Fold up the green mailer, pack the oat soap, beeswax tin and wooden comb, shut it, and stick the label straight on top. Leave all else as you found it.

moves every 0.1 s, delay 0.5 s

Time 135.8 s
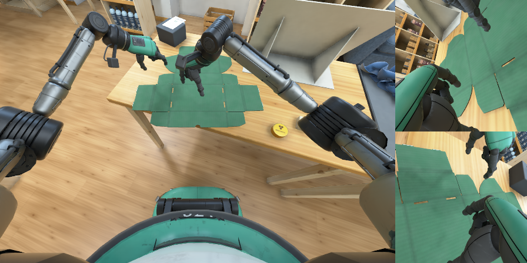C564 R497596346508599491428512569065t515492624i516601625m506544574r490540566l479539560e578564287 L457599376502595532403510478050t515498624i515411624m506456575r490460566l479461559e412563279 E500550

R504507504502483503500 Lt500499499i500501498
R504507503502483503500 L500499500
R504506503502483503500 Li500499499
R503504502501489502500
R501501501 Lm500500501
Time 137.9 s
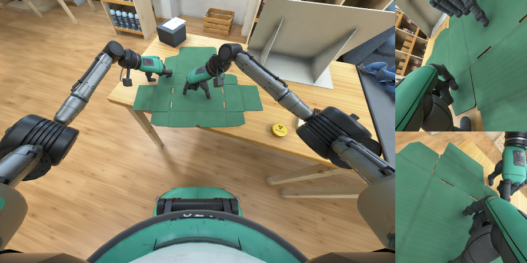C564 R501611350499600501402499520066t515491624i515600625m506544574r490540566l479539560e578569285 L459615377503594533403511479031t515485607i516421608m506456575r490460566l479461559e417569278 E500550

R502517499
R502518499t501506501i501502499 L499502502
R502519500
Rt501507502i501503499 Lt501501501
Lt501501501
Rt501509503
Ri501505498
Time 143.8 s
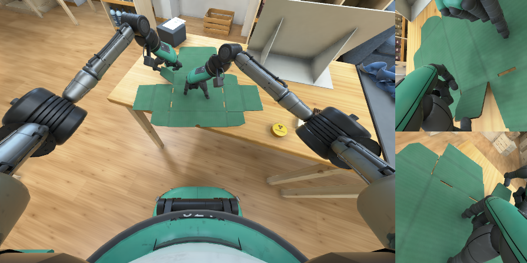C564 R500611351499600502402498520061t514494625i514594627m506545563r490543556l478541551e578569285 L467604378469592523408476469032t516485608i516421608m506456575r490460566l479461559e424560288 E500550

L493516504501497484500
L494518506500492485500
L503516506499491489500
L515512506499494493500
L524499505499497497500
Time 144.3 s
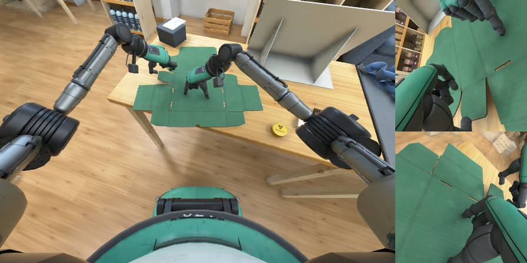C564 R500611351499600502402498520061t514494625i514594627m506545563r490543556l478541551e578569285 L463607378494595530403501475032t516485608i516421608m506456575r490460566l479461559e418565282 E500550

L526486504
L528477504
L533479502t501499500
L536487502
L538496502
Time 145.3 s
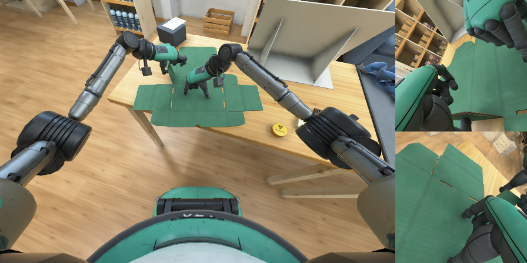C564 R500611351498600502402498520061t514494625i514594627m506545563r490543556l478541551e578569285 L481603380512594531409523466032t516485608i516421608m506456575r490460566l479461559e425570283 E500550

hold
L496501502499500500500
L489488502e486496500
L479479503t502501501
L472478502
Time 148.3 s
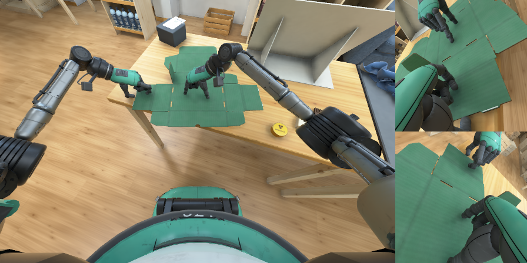C564 R500611351499600502402498520061t514494625i514595627m506545563r490543556l478541551e578569285 L440616350510599502402510482031t516485607i516421608m506456575r490460566l479461559e402568268 E500550

L510506502
L507506502t501498500
Lt502496500
hold
L507507502t502495499
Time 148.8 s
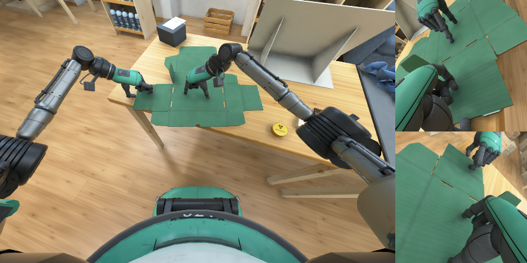C564 R500611351499600502402498520061t514494625i514594627m506545563r490543556l478541551e578569285 L441615351509600502402509482033t515487608i516421608m506456575r490460566l479461559e403569268 E500550

Lt502494499
hold
Lt502493499
L507505502499500499500
L508503502499500501500t502492499
L508499502499500503500t502492498
L509496502498500505500t502491498
L509493502498500506500t503490497
L510491502498500506500t503490496
L511490502498500506500t503489495
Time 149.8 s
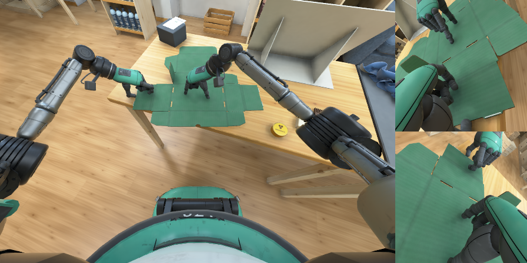C564 R500611351498600502402498520061t514493625i514594627m506545563r490543556l478541551e579569285 L442615351508600501402509482034t515488608i516421608m506456575r490460566l479461559e403569268 E500550

L512490502498500508500t503489495
L513490501498500509500
L515491501498500509500t502491495
L515492501497500509500
L516494502497500510500
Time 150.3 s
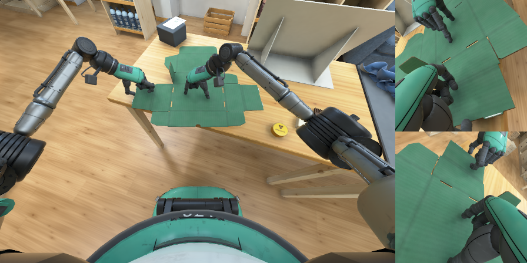C564 R501611351498600502402498520061t514493625i514594627m506545563r490543556l478541551e579569285 L442612350498600499402498482034t515487609i516421608m506456575r490460566l479461559e403567269 E500550

L514496502498499509500t502494496
L511500502499499506500t502496497
Lt501498499
L504506501499500500500
Lt501500500
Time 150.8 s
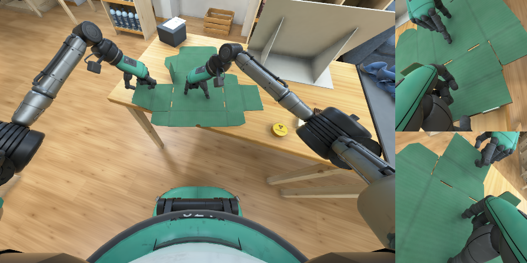C564 R500611351498600502402498520061t514493625i514594627m506545563r490543556l478541551e579569285 L444605350482598497403482483028t516482607i516421608m506456575r490460566l479461559e404563273 E500550

Lt501502501
Lt501502501
Lt501503501
hold
Lt501501500
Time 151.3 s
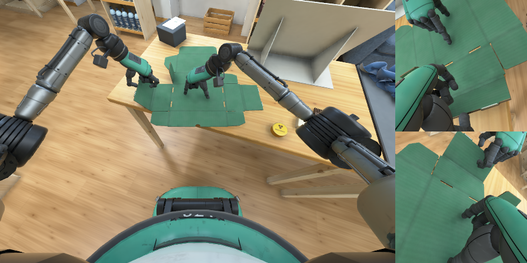C564 R500611351498600502402498520061t514493625i514594627m506545563r490543556l478541551e578569285 L446603350475597496405474482026t516480605i516421608m506456575r490460566l479461559e405562276 E500550

L502504502
L501504502499500499500t501500500
L495503501500500493500
L488503501502500485500
L484507501503500481500
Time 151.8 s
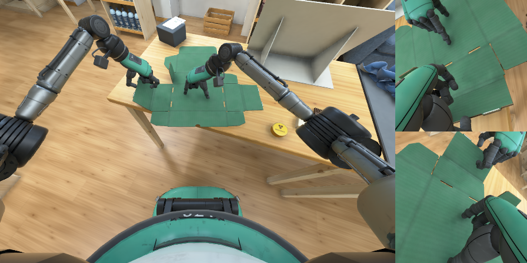C564 R500610351498600502402498520061t514493625i514594627m506545563r490543556l478541551e578569285 L447603350475597496405474483031t516485607i516421608m506456575r490460566l479461559e405562276 E500550

L487510502503500480500t499500500
L492508499503497483500
L496503496503493487500
L499495490502488493500
L504489484500483497500
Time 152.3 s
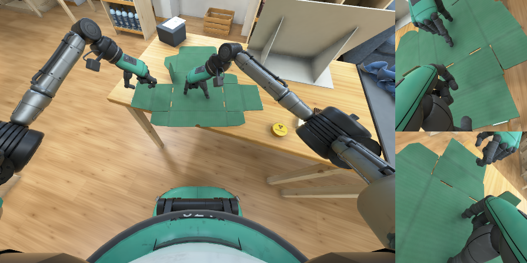C564 R500610351499600502402498520061t514493625i514594627m506545563r490543556l478541551e578569285 L444604350491600498402491483031t517485607i516421608m506456575r490460566l479461559e402564271 E500550

L510487481500481498500
L516489480500480498500
L526495479502481497500
R503520499 L536500478504482495500
R503513499t501508502i501497501m500500502r500500502l500500501 L543504476505482494500
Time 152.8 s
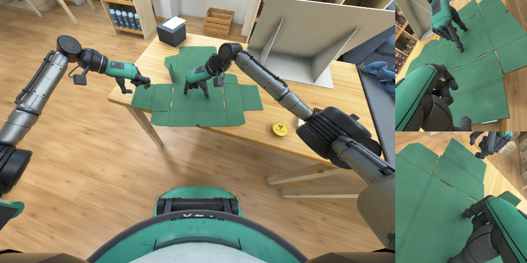C564 R500610351498600502402498520061t514493625i514594627m506545563r490543556l478541551e578569285 L443604346510599503405510471031t516485607i516421608m506456575r490460566l479461559e398567263 E500550

R504503499t501501500i501504499m500499507r500499503l501498505 L545504476506482493500
R508496502499504499500t501495499i501509498m500499507r500498508 L547504476506482493500
R514491506499509500500t501493498i501509497m500500506r500499505l501498507 L548504475506483493500
R520492511499515500500t501493498i500509497m500500506r500499503 L548503473507482494500
R524497514499519499500i500505498r500500502 L547504473507482494500
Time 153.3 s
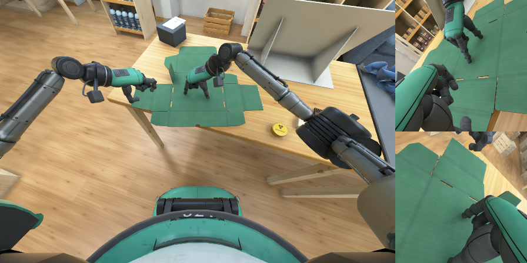C564 R500610350499600501402498520061t514494625i514595627m506545563r490543556l478541551e578569285 L455600335513599511420517442031t516485607i516421608m506456575r490460566l479461559e389567247 E500550

R525501515499520499500t500499500i500504499 L544505475506482494500
R525503516499520500500r500500502l500500501 L541509478506482495500
R519508512499515500500r500500502 L531519484505486497500
R512515506500509500500 L520531492504491499500
R504520502 L511540497502495500500
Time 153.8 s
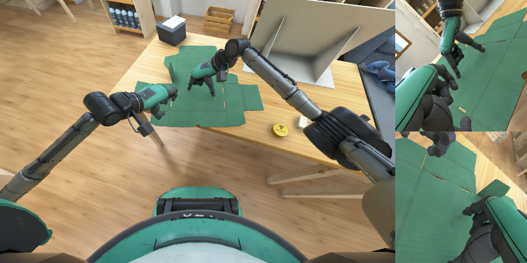C564 R507608352500600499406500534069t515489623i515602625m506544573r490541563l479539558e582568283 L479600322518595527444533423031t516485607i516421608m506456575r490460566l479461559e395577235 E500550

R501521501 L509540500502496499500
R501521500499500499500 L506528506501497499500
Rt500503501 L503514514
Rt501504501 L500503520
Ri500502499 L499500520499500501500
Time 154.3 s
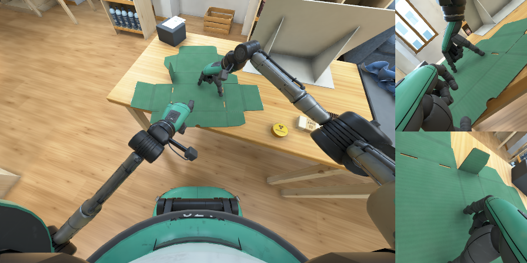C564 R516611358500600498418501557071t515488623i515605624m506544575r490541565l479539560e586569281 L495608315517590539466543416031t516485607i516421608m506456575r490460566l479461559e418594219 E500550

Rt500505502 L499492516496500502500
Rt500506502i499503499 L500486511491500503500
R503521499t500507503 L501481510488500504500
Rt500508502i499504498 L501479514487500505500
Rt501508502 L498476520491500503500t499499500
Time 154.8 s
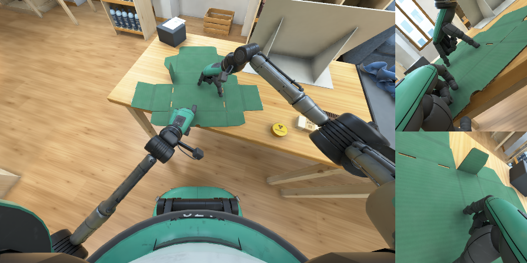C564 R515611360499600500418499557073t515485622i516603625m506544575r490541565l479539560e586570281 L497617321516590541469544416031t516485607i516421608m506456575r490460566l479461559e424597219 E500550

Ri500503499 L496475524495500501500
Rt501507503 L494478528
Rt500507503 L494483532t499497499
Ri502501500 L494491536
L496499537t497496498
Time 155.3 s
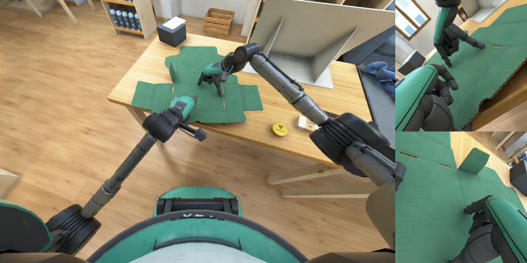C564 R516611360499600500418500557072t515487622i514604624m506544575r490541565l479539560e586569281 L496609326510596526467528410033t516487608i516421608m506456575r490460566l479461559e428598234 E500550

Ri503499501 L497506535
L497510530t495497498
Ri504498501 L498504510t495497499
L499496489
Ri504497501 L501495474
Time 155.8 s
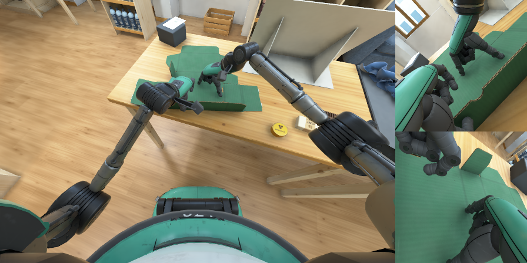C564 R516611360501600499418501558072t516489623i513607623m506544575r490541565l479539560e585569282 L494602338510597524467526409033t518486608i516421608m506456575r490460566l479461559e430596245 E500550

Rt498507502i504497502 L502499472
Ri504496502 L503504477t499500500
L503506483
Ri504495502 L500501488499504501500t501501500
L496493491499508501500t502501501
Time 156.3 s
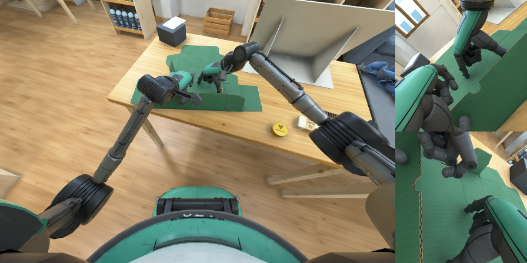C564 R516611360500600499419501558072t516488623i514607623m506544575r490541565l479539560e586569282 L493601341510596524467526409030t514483607i516421608m506456575r490460566l479461559e431595249 E500550

Rt497507501 L490482495498513501500t502502501
Ri504494502 L485475497497517501500
Ri504494503 L481471498496520502500t501501500
Rt497508502 L479472496497520502500t500503503i500498504
Ri504493503 L472482493497520502500t500502503
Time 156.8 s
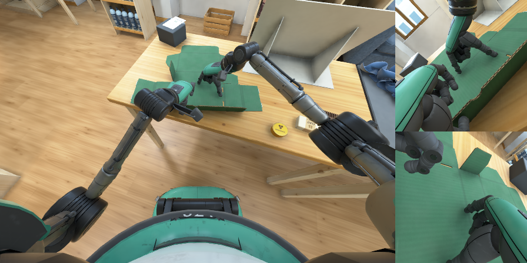C564 R516611360500600499419501558072t516488623i515607623m506544575r490541565l479539560e586569282 L494601331510597524464526410030t514484607i516421608m506456575r490460566l479461559e428597241 E500550

L465494490497520501500i499498503
Rt496509502i504493502 L459502487497521502500t499503504i499497504
L457506486498521502500t500502503
Ri504493502 L456508486498520502500t500504506i500496506
Rt496510503i504492503 L456509486497520502500t500501502i500499502
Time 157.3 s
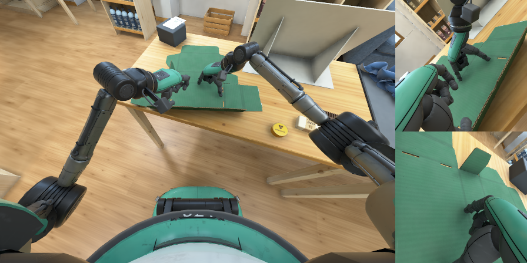C564 R516611360500600499419500559073t516487623i515606623m506544575r490541565l479539560e586569281 L486589327513598517438522424033t516486609i516420610m506456575r490460566l479461559e416590248 E500550

Ri504491503 L456508486497520502500t500504506i500496506
L457508487498520502500t500502505
Rt496510502i504489503 L471506492498513502500
Rt496511503i504488504 L487504498498506501500
Rt496511503i504487504
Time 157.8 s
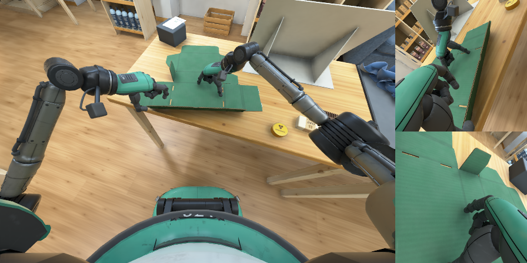C564 R516611360500600499419500559073t516487623i515606623m506544575r490541565l479539560e586569281 L465590319515598509415518450040t515491615i515415617m506456575r490460566l479461559e400581240 E500550

Ri504485504 Lt500501500
Rt495511503i503484504 Lt500502500
Ri503485504
Rt495512503
L501502504
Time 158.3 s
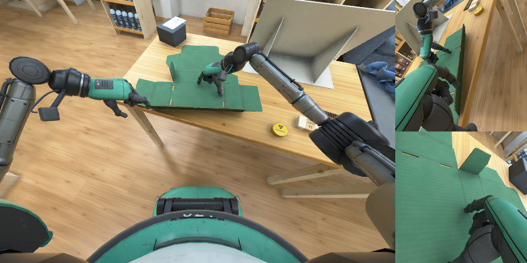C564 R516611360500600499419500559072t516487623i515606623m506544575r490541565l479539560e586569281 L451592313514599504406515470044t515493621i515412622m506456575r490460566l479461559e393575235 E500550

L501503504
Rt496513503
hold
hold
L500501503
L499503503
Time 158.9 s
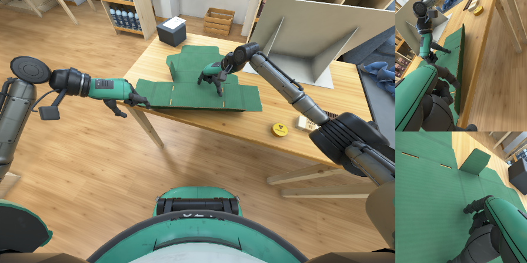C564 R515611360499600500419500559072t515488623i515605624m506544575r490541565l479539560e586569281 L451592314514599504406514470046t515494621i515412622m506456575r490460566l479461559e393575235 E500550

Rt495514503 L495516507500501500500
L491529512500502501500
L489533517500503501500
Rt496514503 L491527522
L495515530
L500504538
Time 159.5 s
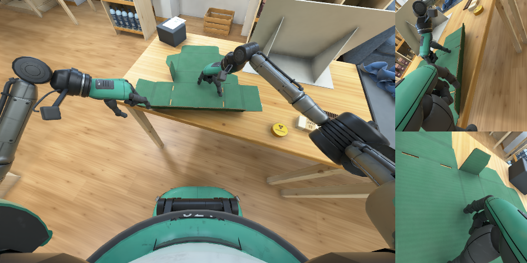C564 R515611360500600500419500559072t515488623i515605624m506544575r490541565l479539560e586569281 L450594315514599504406514470046t515494621i515412622m506456575r490460566l479461559e393576235 E500550

Rt496515503 L504499543500499500500
L509501542500498500500
L517503538
L526503531500497500500
L534500521500496500500
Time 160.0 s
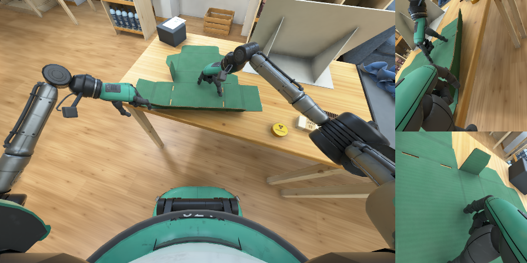C564 R516611360500600500419500559072t515488623i515605624m506544575r490541565l479539560e586569281 L447605326513599503405514473045t515495621i515412622m506456575r490460566l479461559e397578244 E500550

L537498509501495500500
L537497494501492500500
Rt496516504 L534499482500488500500e505513482
L531503475500486500500
L527507472500486500500i501499501
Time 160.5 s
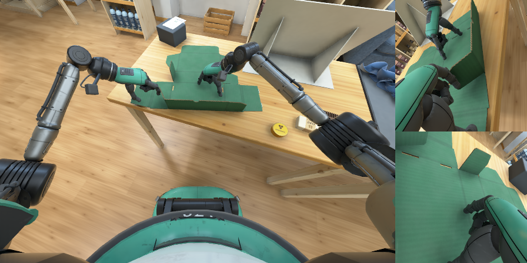C564 R516611360500600500419500559072t515488623i515605624m506544575r490541565l479539560e586569281 L455605342514599503406514470045t515495621i515412622m506456575r490460566l479461559e404578257 E500550

R502521497 L523514469499487500500
L518516471499488500500
L511513481499492500500
L503505495500498500500
L494494510500505500500t499500500
